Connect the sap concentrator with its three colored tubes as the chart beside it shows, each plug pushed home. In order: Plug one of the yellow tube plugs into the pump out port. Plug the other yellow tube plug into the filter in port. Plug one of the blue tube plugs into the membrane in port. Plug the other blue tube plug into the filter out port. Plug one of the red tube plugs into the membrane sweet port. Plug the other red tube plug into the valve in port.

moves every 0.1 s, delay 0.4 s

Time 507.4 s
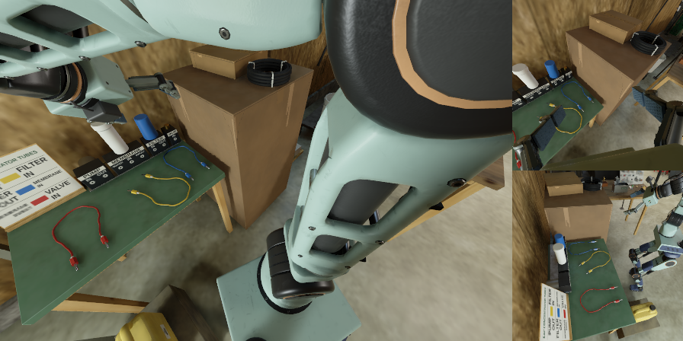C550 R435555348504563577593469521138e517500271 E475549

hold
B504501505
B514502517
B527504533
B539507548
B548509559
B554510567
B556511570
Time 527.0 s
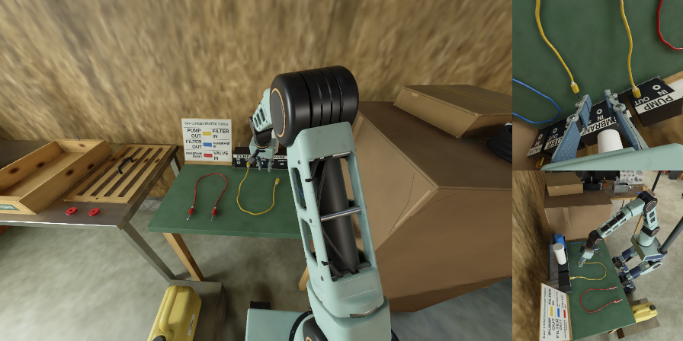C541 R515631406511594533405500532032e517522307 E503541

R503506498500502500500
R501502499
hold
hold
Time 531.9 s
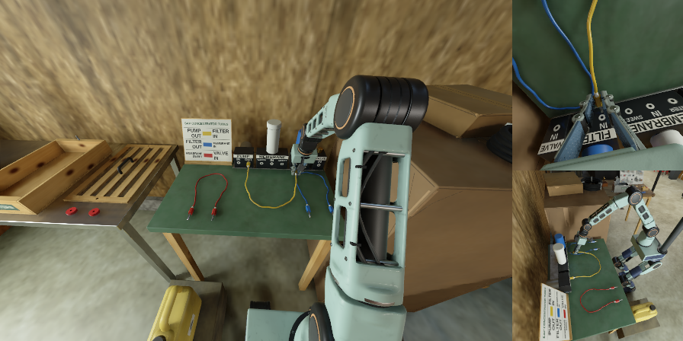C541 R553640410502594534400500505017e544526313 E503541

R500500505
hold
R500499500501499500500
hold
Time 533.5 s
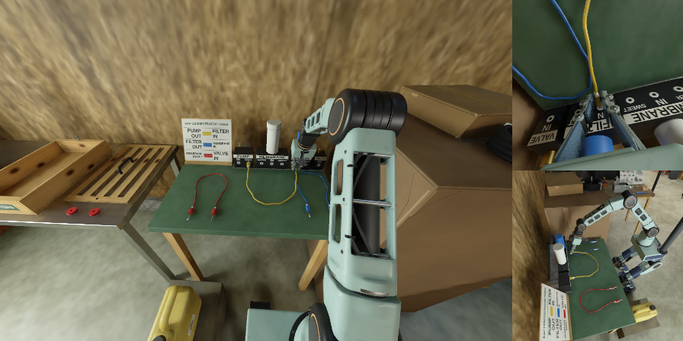C541 R555640420502594535400500505017e545532319 E503541

hold
R499499508
R499499504
R499499501502500500500
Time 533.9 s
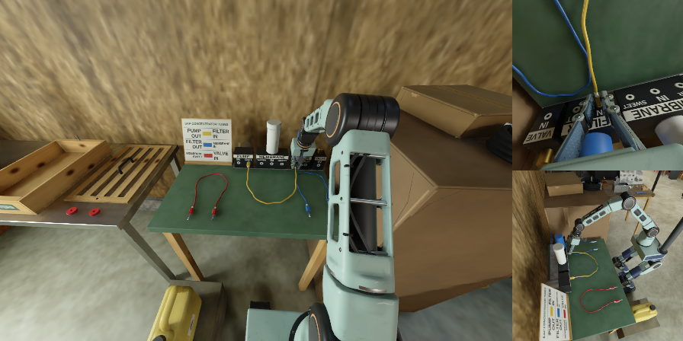C541 R555640423502594534400501505017e545534321 E503541

R499499498
R499499497
hold
R499499498500499501500
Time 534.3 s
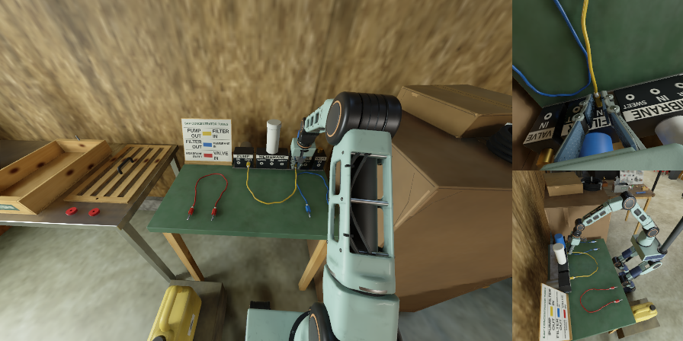C541 R555640422502594535400501505017e545533320 E503541

hold
hold
R499499497499500500515
hold
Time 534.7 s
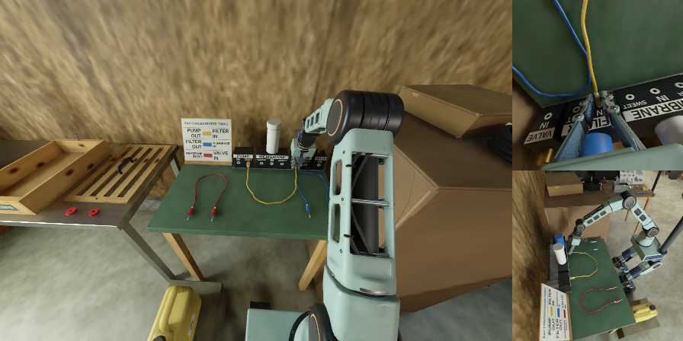C541 R555640422502593536400501505017e545532319 E503541

hold
R500501500
hold
hold
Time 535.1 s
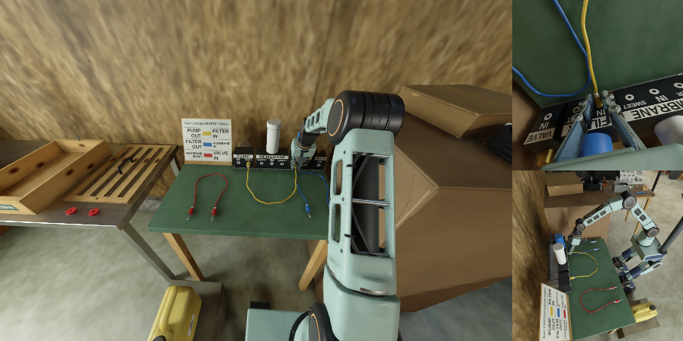C541 R555640421502594535400500505024e545533319 E503541

hold
hold
hold
R501501499
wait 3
R500490492500502500500
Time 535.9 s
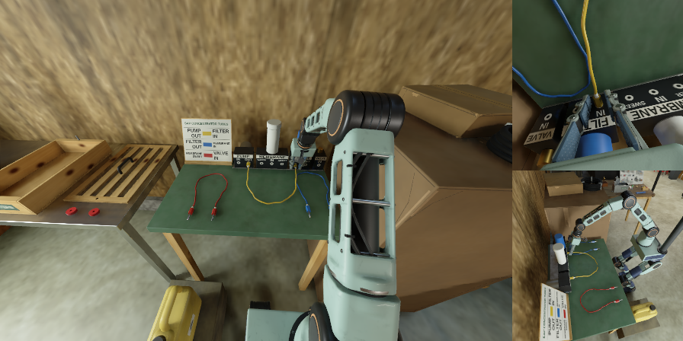C541 R555640421502594535400500505032e545532319 E503541

R501481483500504500500
R503475477500509500500
R505479474500516500500
R508484474499524500500
R511488475499531500500
